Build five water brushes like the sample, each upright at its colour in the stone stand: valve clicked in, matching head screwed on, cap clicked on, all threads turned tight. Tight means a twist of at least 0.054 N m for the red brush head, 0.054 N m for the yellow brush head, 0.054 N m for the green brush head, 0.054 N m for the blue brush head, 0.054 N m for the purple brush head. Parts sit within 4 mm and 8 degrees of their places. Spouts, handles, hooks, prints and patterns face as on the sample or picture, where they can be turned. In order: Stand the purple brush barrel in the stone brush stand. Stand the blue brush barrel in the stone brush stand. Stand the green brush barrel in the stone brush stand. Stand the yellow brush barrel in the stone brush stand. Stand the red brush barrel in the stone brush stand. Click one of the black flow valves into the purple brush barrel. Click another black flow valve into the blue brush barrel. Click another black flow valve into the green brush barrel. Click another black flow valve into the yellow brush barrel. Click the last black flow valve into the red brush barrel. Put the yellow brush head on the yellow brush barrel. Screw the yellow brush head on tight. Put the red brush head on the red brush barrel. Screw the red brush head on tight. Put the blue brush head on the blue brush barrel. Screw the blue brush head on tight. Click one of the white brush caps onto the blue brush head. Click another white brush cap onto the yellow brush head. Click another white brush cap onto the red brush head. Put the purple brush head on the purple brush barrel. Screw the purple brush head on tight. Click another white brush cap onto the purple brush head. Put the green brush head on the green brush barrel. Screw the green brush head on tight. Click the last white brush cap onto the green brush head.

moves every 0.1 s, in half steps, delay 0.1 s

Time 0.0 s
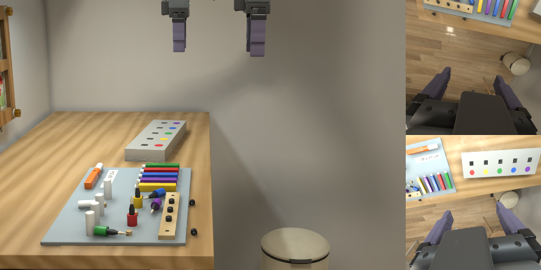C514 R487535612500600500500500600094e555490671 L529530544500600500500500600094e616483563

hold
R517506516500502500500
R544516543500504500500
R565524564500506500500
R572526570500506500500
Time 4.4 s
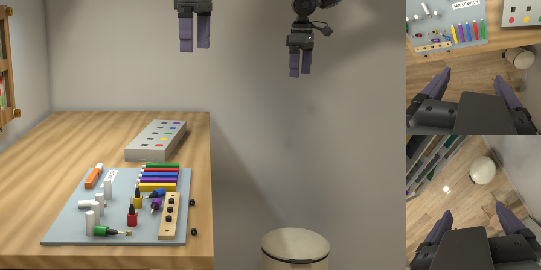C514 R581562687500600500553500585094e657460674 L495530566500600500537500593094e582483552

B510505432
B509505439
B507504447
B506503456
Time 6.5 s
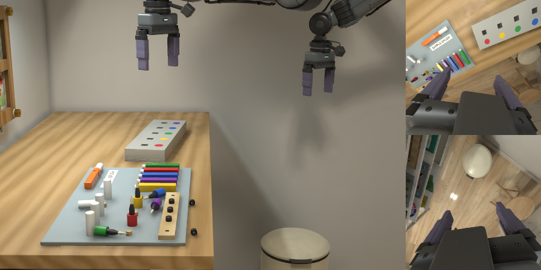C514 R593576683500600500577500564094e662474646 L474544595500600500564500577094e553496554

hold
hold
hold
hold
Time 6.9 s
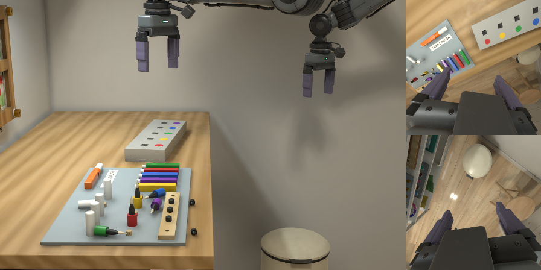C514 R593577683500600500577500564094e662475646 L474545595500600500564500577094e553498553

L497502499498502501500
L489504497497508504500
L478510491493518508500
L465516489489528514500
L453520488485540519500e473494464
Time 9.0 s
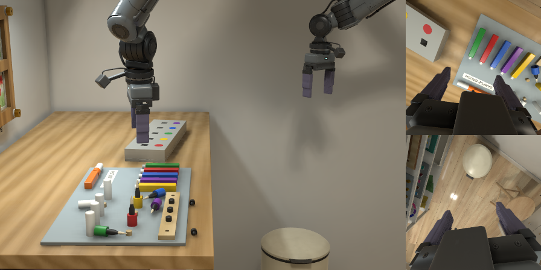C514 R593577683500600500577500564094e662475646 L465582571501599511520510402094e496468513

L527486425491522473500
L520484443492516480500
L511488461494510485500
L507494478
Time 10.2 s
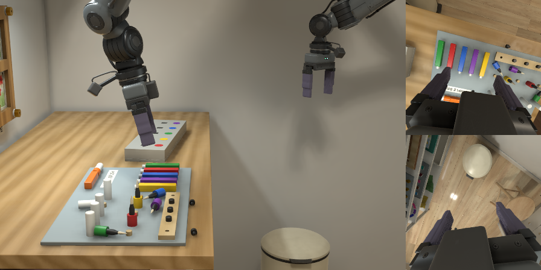C514 R593577683500600500577500564094e662475646 L472579552524597502508500400094e488458511

L497504504498464510460
L496504502497462508460
L496504500497464508500
L496506500496464509500
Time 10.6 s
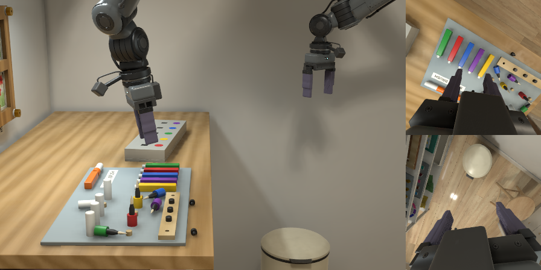C514 R593577683500600500577500564094e662475646 L471580552516598506535500406040e494458508

L497506499496464509500
L497506499496464509500
L497506499495464507500
L496506500495464507500
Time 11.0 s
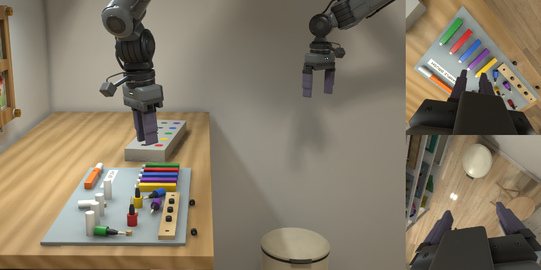C514 R593577683500600500577500564094e662475646 L471581552508599506560500420029e501460507

L497506499494464505500
L499506498492462506500
L497506499492464506500
L497506499493464504500
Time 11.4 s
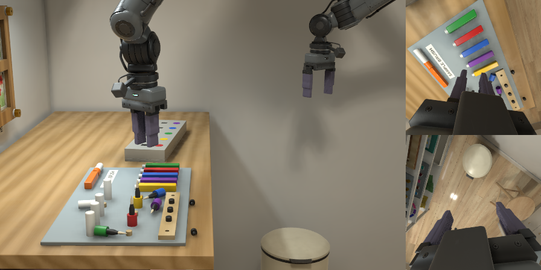C514 R593577683500600500577500564094e662475646 L470582552502600503580500440029e507463507

L496506497491464505500
L496506497491464505500e528526510
L499506498493464504500
L501508497490464503500
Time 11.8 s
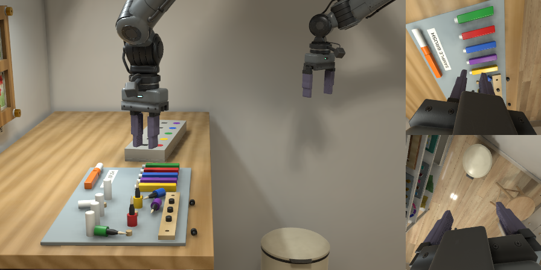C514 R593577683500600500577500564094e662475646 L469583552499600497592500461029e512468509

L499508498490464503500
L500506500492464502500
L501506497491464500500
L498508496491464500500
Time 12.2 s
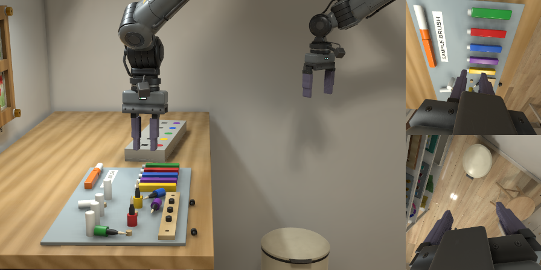C514 R593577683500600500577500564094e662475646 L469585551499599490600500491029e517474513

L499508498491464500500
L502506499490464498500
L502506499489464497500
L500506500492462497500
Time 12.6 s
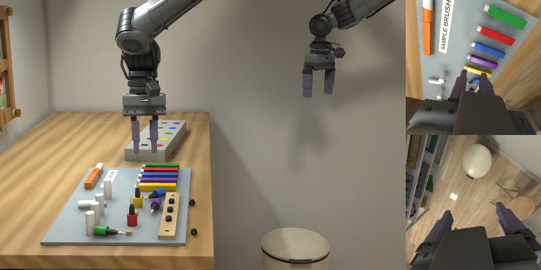C514 R593577683500600500577500564094e662475646 L469587551502599484599500516029e519481518

L502508499492462497500
L503508496491464496500
L502508499491464496500
L500506500491464496500
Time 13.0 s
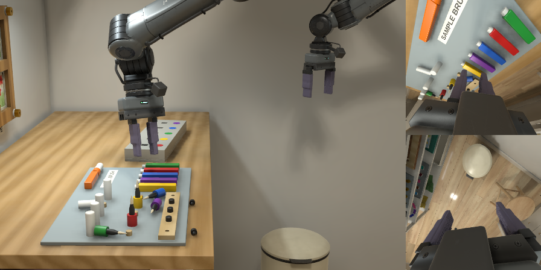C514 R593577683500600500577500564094e662475646 L470588550512597479589500546029e519489526

L503508501493464495500
L503508501493464495500
L503508501492464493500
L502508504494464492500e464510523
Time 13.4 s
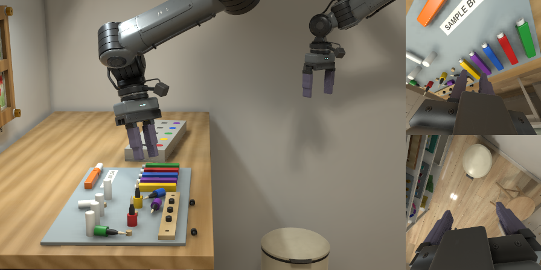C514 R593577683500600500577500564094e662475646 L470590550521595477572500569029e517495534

L501508502496464493500e436480485
L501506497495464494500e426468470
L503504496494464492500e435474482
L504506503497462490500e447482493
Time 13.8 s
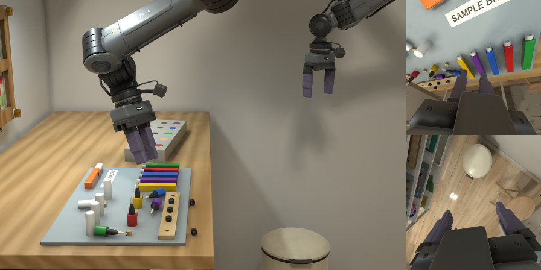C514 R593577683500600500577500564094e662475646 L471592551531593480553500585029e506493534

L504508503497462490500e458488501
L504508503497464490500e464490505
L503508505498464492500e470492507
L500508504498464492500e475496508
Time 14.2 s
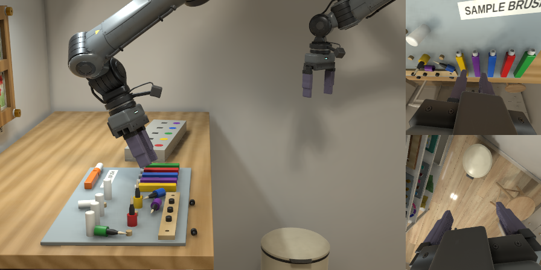C514 R593577683500600500577500564094e662475646 L472593551543590489524500597029e496490534

L502506504501470493500e482498509
L502504504502478495500
L501504502501488497500
L501502502499496498500e493498499
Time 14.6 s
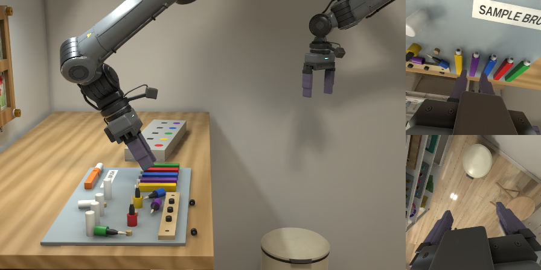C514 R593577683500600500577500564094e662475646 L472595552549587500501500600029e492489536

hold
hold
L502522499
L501542497500502500500e480504522
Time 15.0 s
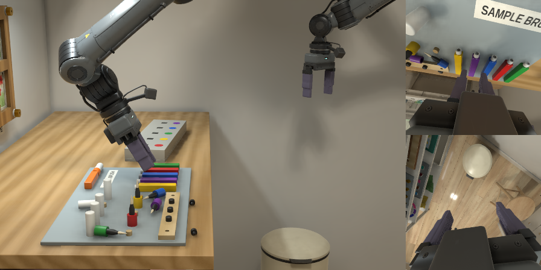C514 R593577683500600500577500564094e662475646 L472595552550587500500500600029e491489536

L502540499e480504522
L498526496
L502516499
L500512500
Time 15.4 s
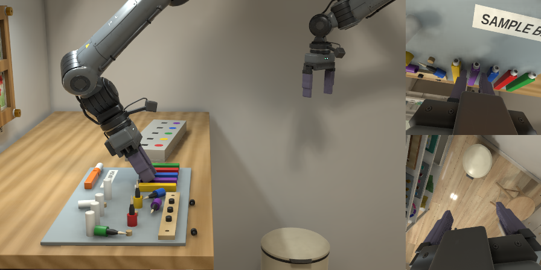C514 R593577683500600500577500564094e662475646 L472603551550587500500500600029e487491541

L500506500
hold
L498500501501500502482
hold
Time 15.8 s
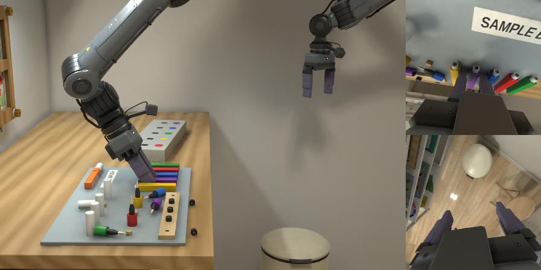C514 R593577683500600500577500564094e662475646 L472604552550587500500500600029e486491542

L499500498500500500500
hold
hold
hold
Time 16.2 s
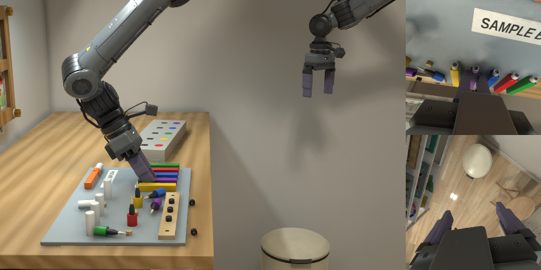C514 R593577683500600500577500564094e662475646 L472604552550587500500500600016e487491542

hold
hold
L500484500
L501468502499500503500
L499460512499502512500
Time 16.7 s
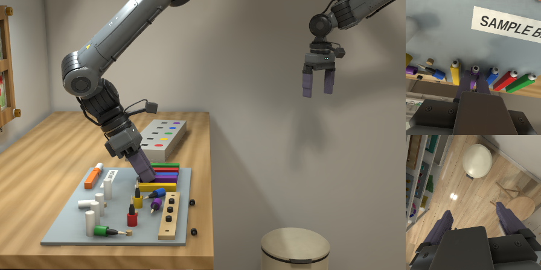C514 R593577683500600500577500564094e662475646 L472602552549587500500500600016e487491540

L497460529500502522500e546474436
L496460554502502530500e544468437
L497462578502502535500e543476453
L499466595502504535500
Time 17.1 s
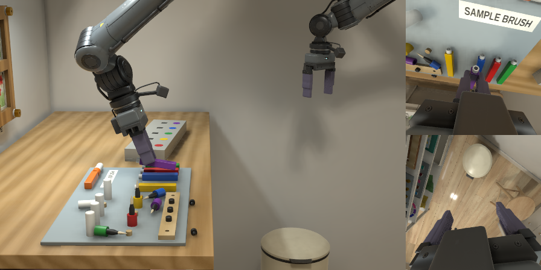C514 R593577683500600500577500564094e662475646 L471594558535594499502501600016e496485528

L502472605502504535500
L500478606503502532500
L498482606503502532500
L498484606502504530500
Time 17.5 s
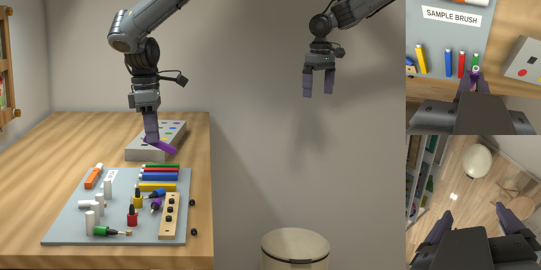C514 R593577683500600500577500564094e662475646 L471587583507600500504500600016e504486525

L499486608502504530500
L499486608502502530500
L500488606502502530500
L500490606502504530500
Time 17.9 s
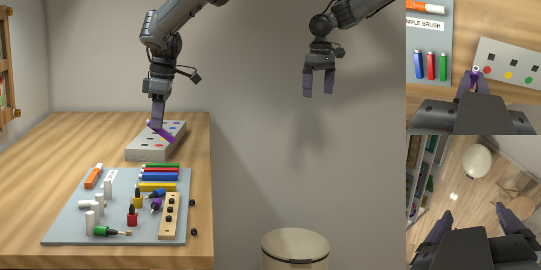C514 R593577683500600500577500564094e662475646 L471584606484599500506500600016e507491530

L498490602504504529500
L499492599504502529500e420516572
L499492599503502528500e433522597
L505494603503502528500e439524621
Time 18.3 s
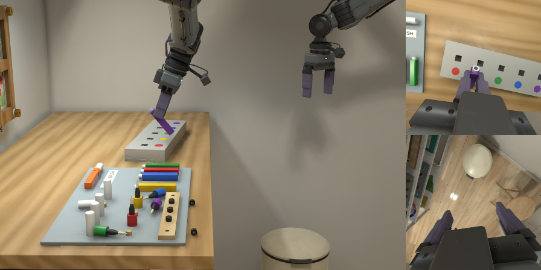C514 R593577683500600500577500564094e662475646 L471582629463593503508500600016e491494542

L502494605502502530500e442518642
L502496605503502532500e453510654
L500496606503502532500
L501496607504504534500
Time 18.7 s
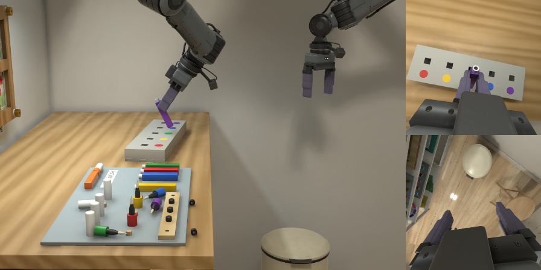C514 R593577683500600500577500564094e662475646 L471581652442582505510500600016e479497572

L503498606504504534500
L503500597504502534500
L502504587505504536500
L500506565503504532500
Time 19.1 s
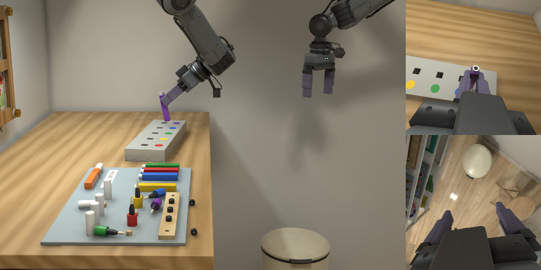C514 R593577683500600500577500564094e662475646 L472581675423563509512500599016e484497603

L499506538502502526500
L499506516502502517500
hold
hold
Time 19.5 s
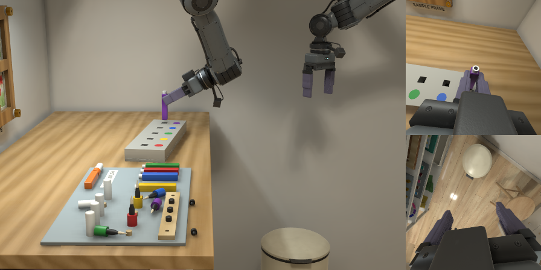C514 R593577683500600500577500564094e662475646 L472582682414549512514500599016e498498617

L499500498
hold
L498504501500498500500
L496512500
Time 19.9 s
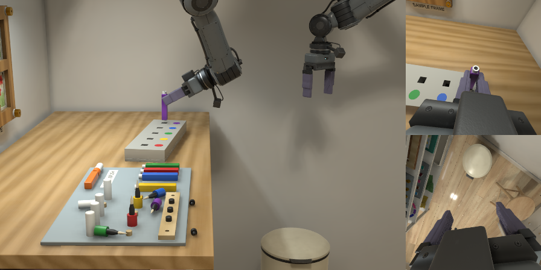C514 R593577683500600500577500564094e662475646 L471582682414549512514500599016e498498617

L498516501502498499500
L498518501
L498524501
L500530500
